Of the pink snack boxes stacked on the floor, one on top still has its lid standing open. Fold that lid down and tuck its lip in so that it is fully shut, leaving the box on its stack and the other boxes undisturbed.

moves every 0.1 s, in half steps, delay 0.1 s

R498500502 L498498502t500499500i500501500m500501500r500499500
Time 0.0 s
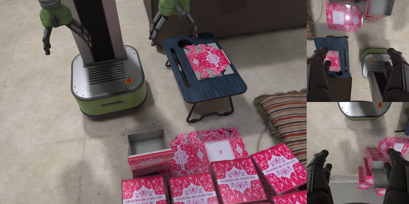C552 R419617410500600500598500521126t518426647i518574647m482574647r482426647e376582468 L512613411500600500402500479126t518574647i518426647m482426647r482574647e478576475

L496496484498500500500t500494500i500506500m500506500r500494500
L491494457494500499500t500488500i500512500m500512500r500488500
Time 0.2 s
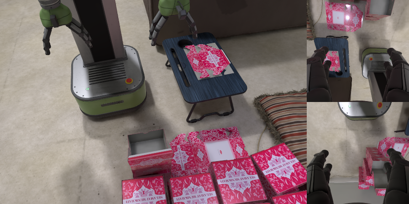C552 R418617410500600500598500521126t518426647i518574647m482574647r482426647e376582468 L512613410500600500402500479126t518572647i518428647m482428647r482572647e478576474

R500498500 L484490427488502497500t500489500i500511500m500511500r500489500
L479488406485502496500t500491500i500511500m500511500r500489500
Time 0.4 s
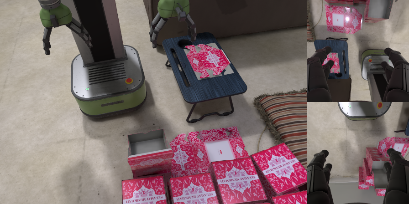C552 R419617410500600500598500521126t518426647i518574647m482574647r482426647e376582468 L510612403501600496402500480109t518563647i518437647m482437647r482563647e479576470

L478486394483502496500t500494500i500510500m500510500r500490500
L478486392481500496500t500495500i500504500m500504500r500496500
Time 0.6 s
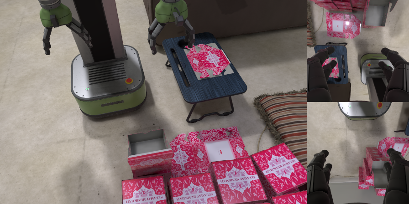C552 R419617410500600500598500521126t518426647i518574647m482574647r482426647e376581468 L508611389502599490402500480097t518557647i518444647m482444647r482556647e480576464

L476486392482500498500t500495500i500504500m500504500r500496500
L476486392482502498500t500501500i500507500m500507500r500493500
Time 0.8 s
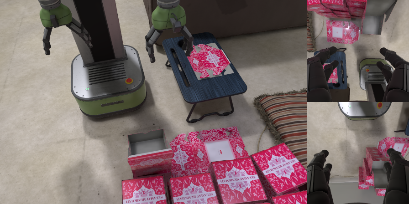C552 R419617410500600500598500521126t518426647i518574647m482574647r482426647e376581468 L506610380503599486402500480094t518555647i518445647m482445647r482555647e481575457

L476484392479502496500t500489501i500525499m500525499r500475499
L476486392479502496500t500499500i500500499m500500499r500500499
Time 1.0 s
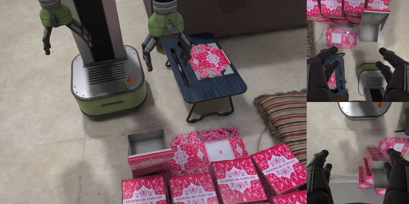C552 R419617410500600500598500521126t518426647i518574647m482574647r482426647e376581468 L504609369504598480402500481084t518554647i518454647m482454647r482546647e481574450

L476486392479500496500t500499500i500493500m500493500r500507500
L478486392481500496500t500503499
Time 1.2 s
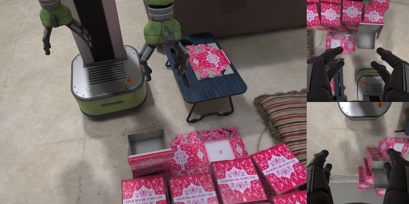C552 R419617410500600500598500521126t518426647i518574647m482574647r482426647e376581468 L501607357504597474402499481084t518552647i518452647m482452647r482548647e480572444

L478484392481502496500
L478484392479502496500
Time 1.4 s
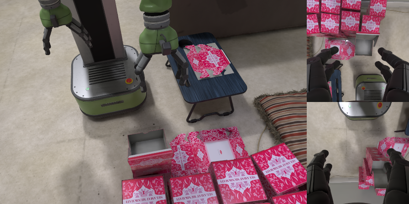C552 R419617410500600500598500521126t518426647i518574647m482574647r482426647e376581468 L499606346505595469402500482089t518553647i518448647m482448647r482552647e480569437

L478486392479502496500
L478486392479502496500
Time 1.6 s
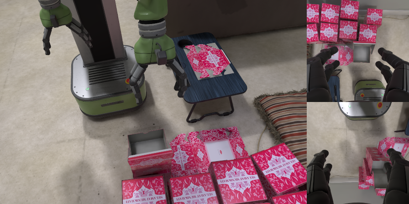C552 R419617410500600500598500521126t518426647i518574647m482574647r482426647e376581468 L497605334506593463402499482089t518553647i518447647m482447647r482553647e479565431

L478486396481502496500
L479488404481500496500
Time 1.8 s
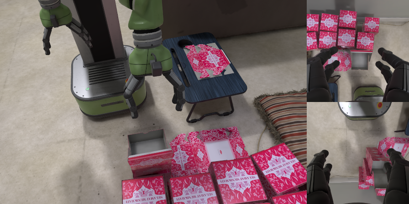C552 R419617410500600500598500521126t518426647i518574647m482574647r482426647e376581468 L495604323507591458401500483089t518553647i518447647m482447647r482553647e478559425

L483488421483500496500
L487490439488500497500
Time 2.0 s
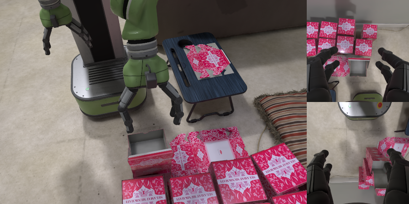C552 R419617410500600500598500521126t518426647i518574647m482574647r482426647e376581468 L493603314508588454401500483089t518553647i518447647m482447647r482553647e477553420

L492494465492500499500
L496496486
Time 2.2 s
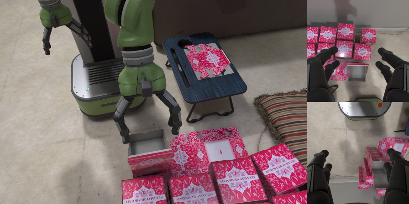C552 R418617410500600500598500521126t518426647i518574647m482574647r482426647e376581468 L492602310508587452401500483089t518553647i518447647m482447647r482553647e477549417

hold
hold
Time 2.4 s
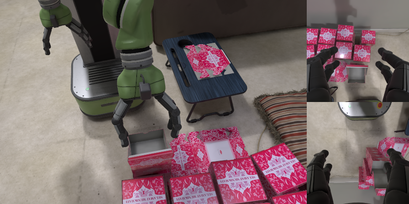C552 R419617410500600500598500521126t518426647i518574647m482574647r482426647e376581468 L492602309508587451401500483089t518553647i518447647m482447647r482553647e477548417

hold
hold
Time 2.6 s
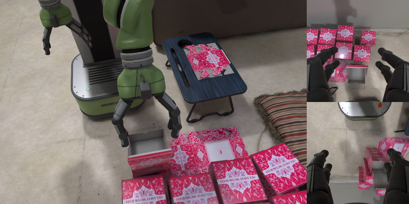C552 R419617410500600500598500521126t518426647i518574647m482574647r482426647e376581468 L492602309508587451401500483089t518553647i518447647m482447647r482553647e477549417

hold
L499496506
hold
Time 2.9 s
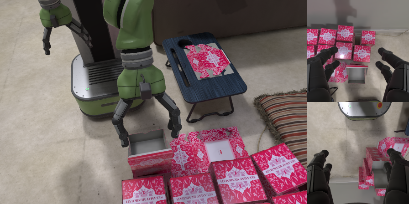C552 R419617410500600500598500521126t518426647i518574647m482574647r482426647e376581468 L492602309508587451401500483089t518553647i518447647m482447647r482553647e477549417

hold
hold
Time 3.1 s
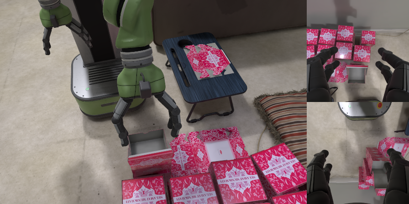C552 R419617410500600500598500521126t518426647i518574647m482574647r482426647e376581468 L492602309508587451401500483089t518553647i518447647m482447647r482553647e477549417

hold
R498506502e502508498 L500504502e500508500
R498516502 L500514502e500518500
R500528502e502528498 L498528504e500530498
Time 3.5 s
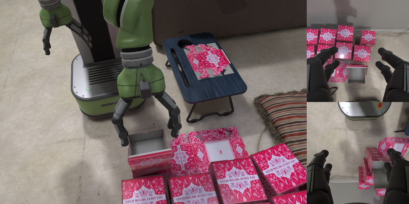C552 R418618410500600500598500521126t518426647i518574647m482574647r482426647e376583468 L492603309508587451401500483089t518553647i518447647m482447647r482553647e477551417

R500536500e502536498 L498534502e500538500
R500546502e502548498 L498546504e500548500
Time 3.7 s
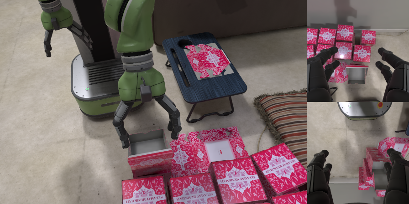C552 R419621410500600500598500521126t518426647i518574647m482574647r482426647e376587468 L492606310508587451401500483089t518553647i518447647m482447647r482553647e477555417

R498554502e500556498 L500554504e500550500
R500562502e500560500 L500560504e500552500
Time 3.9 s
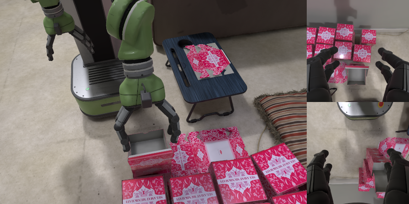C552 R418627410500600500598500521126t518426647i518574647m482574647r482426647e376593468 L492611310508587451401500483089t518553647i518447647m482447647r482553647e477561417

R500556500e500554498 L500554502e500550498
R500548500e502550498 L498548502e500548498
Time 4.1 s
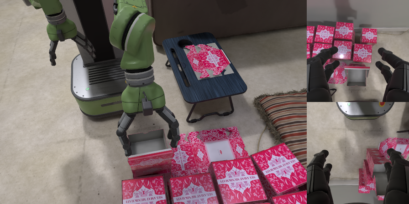C552 R418633410500600500598500521126t518426647i518574647m482574647r482426647e376598469 L492618310508587451401500483089t518553647i518447647m482447647r482553647e477566417

R498544502e502548498 L498544502e500544498
R498546502e500548498 L498546504e500544498
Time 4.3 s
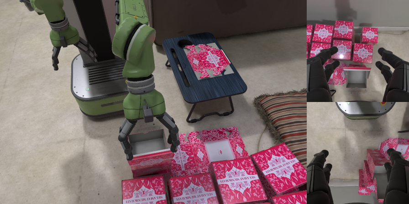C552 R419638410500600500598500521126t518426647i518574647m482574647r482426647e376603468 L492623310508587451401500483089t518553647i518447647m482447647r482553647e477571417

R500546502e500548498 L500544502e500544498
R500546502e502546498 L500544502e500544500
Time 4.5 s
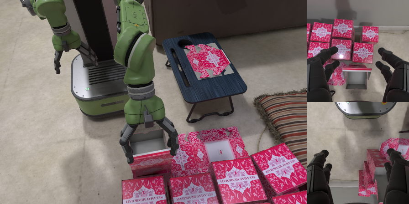C552 R418643410500600500598500521126t518426647i518574647m482574647r482426647e376608468 L492628310508587451401500483089t518553647i518447647m482447647r482553647e477576417

R500544502e502546498 L500544502e500544500
R498544502e500546498 L498542504e500544500
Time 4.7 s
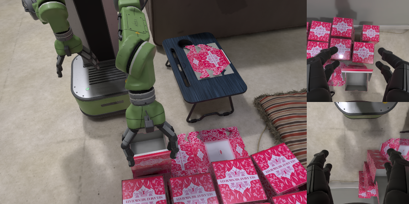C552 R419648410500600500598500521126t518426647i518574647m482574647r482426647e376613468 L492632309508587451401500483089t518553647i518447647m482447647r482553647e477581417

R498542502e500544498 L498542504e500542500
R500542500e502542498 L498540502e500540500
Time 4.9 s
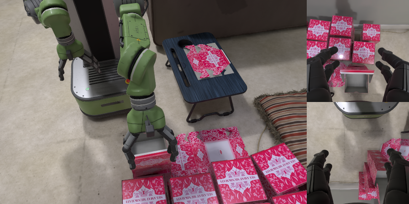C552 R418653410500600500598500521126t518426647i518574647m482574647r482426647e376618469 L492637310508587451401500483089t518553647i518447647m482447647r482553647e477586417

R500540500e502540498 L500538502e500538498
R500540502e502542498 L500538502e500540500
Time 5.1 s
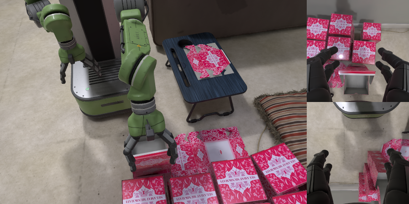C552 R418657410500600500598500521126t518426647i518574647m482574647r482426647e376622468 L492641309508587451401500483089t518553647i518447647m482447647r482553647e477590417

R500540502e500542500 L500538502e500540500
R500542502e500544498 L498540504e500540500
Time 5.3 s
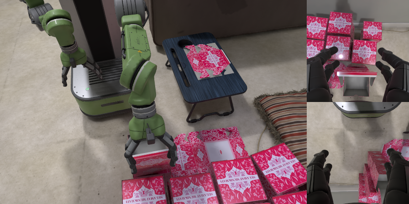C552 R419661410500600500598500521126t518426647i518574647m482574647r482426647e376626468 L492646309508587451401500483089t518553647i518447647m482447647r482553647e477594417

R498538500e500540498 L500536502e500538500
R498532500e502536498 L500532502e500536500
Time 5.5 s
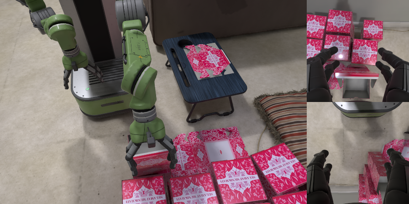C552 R419666410500600500598500521126t518426647i518574647m482574647r482426647e376631468 L492650310508587451401500483089t518553647i518447647m482447647r482553647e477598417

R500522502e502526498 L500522502e502532498
R500512502e502514498 L498510502e502518498
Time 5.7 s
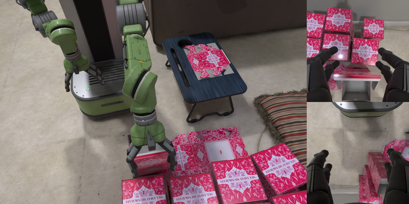C552 R418669410500600500598500521126t518426647i518574647m482574647r482426647e376633468 L492653309508587451401500483089t518553647i518447647m482447647r482553647e477602417

Le502504498
hold
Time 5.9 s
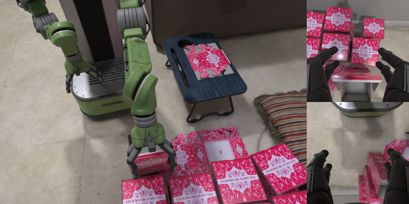C552 R418670410500600500598500521126t518426647i518574647m482574647r482426647e376634468 L492654309508587451401500483089t518553647i518447647m482447647r482553647e477603417

hold
L500500504
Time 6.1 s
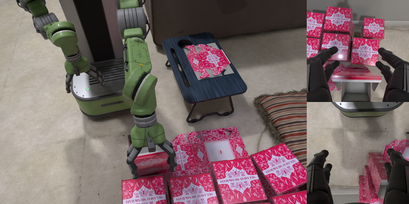C552 R418670410500600500598500521126t518426647i518574647m482574647r482426647e376634468 L492654309508587451401500483089t518553647i518447647m482447647r482553647e477603417

hold
L500512504
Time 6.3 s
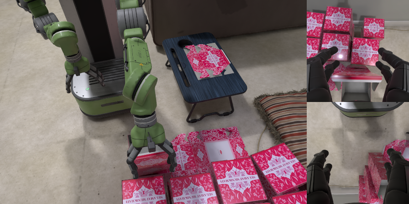C552 R418670410500600500598500521126t518426647i518574647m482574647r482426647e376634468 L492654310508587451401500483089t518553647i518447647m482447647r482553647e477603417

L498532502
L499552506500502500500
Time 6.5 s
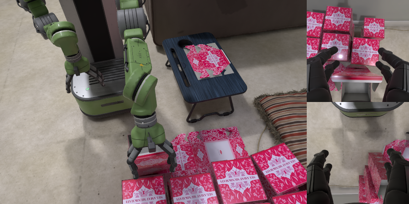C552 R418670410500600500598500521126t518426647i518574647m482574647r482426647e376634468 L492657310508587451401500483089t518553647i518447647m482447647r482553647e477604417

L497558508
L497548523
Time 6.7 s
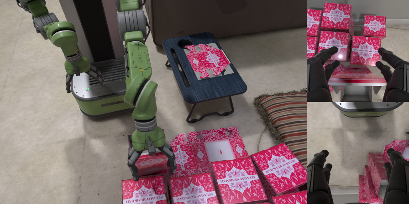C552 R418670410500600500598500521126t518426647i518574647m482574647r482426647e376634468 L492663310508587451401500484089t518553647i518447647m482447647r482553647e477607418

L492524539
L489504560
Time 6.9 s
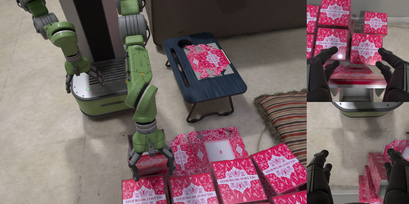C552 R418670410500600500598500521126t518426647i518574647m482574647r482426647e376634468 L491666314508587451401500484089t518553647i518447647m482447647r482553647e476614421

L487492576
L485494584
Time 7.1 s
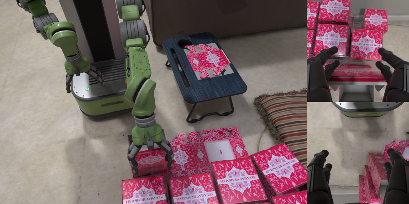C552 R418670410500600500598500521126t518426647i518574647m482574647r482426647e376634468 L490666321508586450401500484089t518553647i518447647m482447647r482553647e475623428

L486500586
L485512584
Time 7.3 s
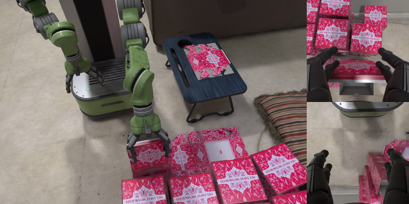C552 R418670410500600500598500521126t518426647i518574647m482574647r482426647e376634468 L488666330508586450401500484089t518553647i518447647m482447647r482553647e474630436

L487526580
L486540574
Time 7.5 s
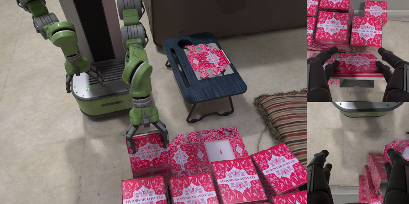C552 R418670410500600500598500521126t518426647i518574647m482574647r482426647e376634468 L487668338508586450401500484089t518553647i518447647m482447647r482553647e473636443

L488550568
L489560560
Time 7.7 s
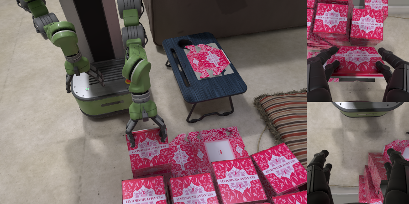C552 R418670410500600500598500521126t518426647i518574647m482574647r482426647e376634468 L486673345508586450401500484089t518553647i518447647m482447647r482553647e472641450

L492568551
L495568541
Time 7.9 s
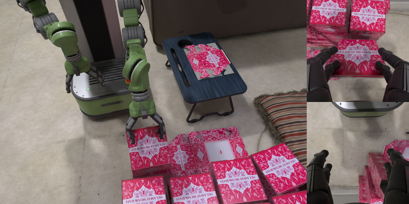C552 R418670410500600500598500521126t518426647i518574647m482574647r482426647e376634468 L485680351508586450401500484089t518553647i518447647m482447647r482553647e471646456

L496564533
L497554523
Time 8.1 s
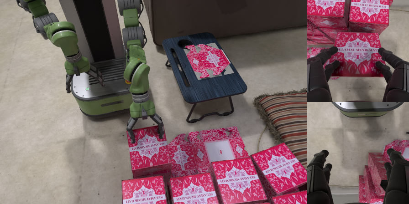C552 R418670410500600500598500521126t518426647i518574647m482574647r482426647e376634468 L484687354508586450401500484089t518553647i518447647m482447647r482553647e471649460

L498546516
L499530508
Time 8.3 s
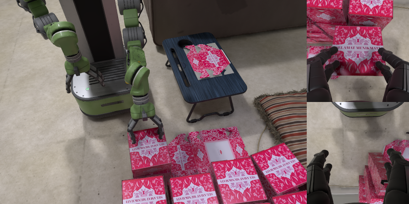C552 R418670410500600500598500521126t518426647i518574647m482574647r482426647e376634468 L484692356508587451401500484089t518553647i518447647m482447647r482553647e470650462

L499522506
L498516502
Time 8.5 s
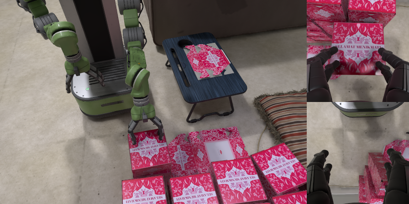C552 R418670410500600500598500521126t518426647i518574647m482574647r482426647e376634468 L484694356508587451401500484089t518553647i518447647m482447647r482553647e470651463

L498514502
L500510502
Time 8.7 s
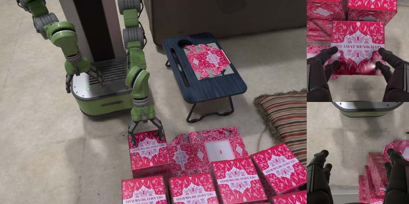C552 R418670410500600500598500521126t518426647i518574647m482574647r482426647e376634468 L484696356508587451401500484089t518553647i518447647m482447647r482553647e470652463

L500508502
hold
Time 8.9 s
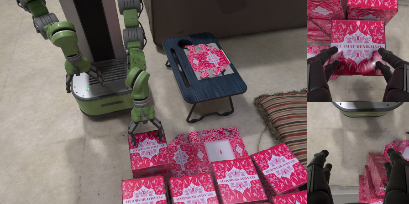C552 R418670410500600500598500521126t518426647i518574647m482574647r482426647e376634468 L484696356508587451401500484089t518553647i518447647m482447647r482553647e470652463

hold
L500474502500500500500t500503500i500498500m500498500r500502500
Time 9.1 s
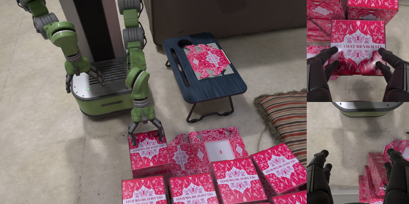C552 R418670410500600500598500521126t518426647i518574647m482574647r482426647e376634468 L484696356508587450401500484089t518553647i518447647m482447647r482553647e470652463

L502442504t500508500i500492500m500492500r500509500
L507408507t500513500i500487500m500487500r500514500
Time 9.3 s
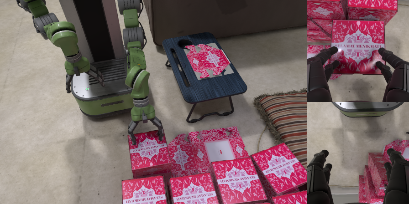C552 R418670410500600500598500521126t518426647i518574647m482574647r482426647e376634468 L484691357508587451401500484095t518556647i518445647m482444647r482556647e470651463

L514396517t500513500i500483499m500484499r500517499
L523392526t500511500i500486499m500487499r500513499
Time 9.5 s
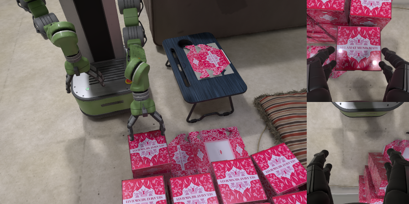C552 R418670410500600500598500521126t518426647i518574647m482574647r482426647e376634468 L485681358508586450401500484115t518566647i518434647m482434647r482567647e471648463

L530398533
L532414537t500505500i500497500
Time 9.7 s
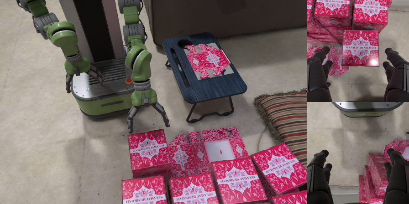C552 R418670410500600500598500521126t518426647i518574647m482574647r482426647e376634468 L488671361508586450401500484126t518571647i518426646m482427646r482574646e472646463

L530434533
L519464522
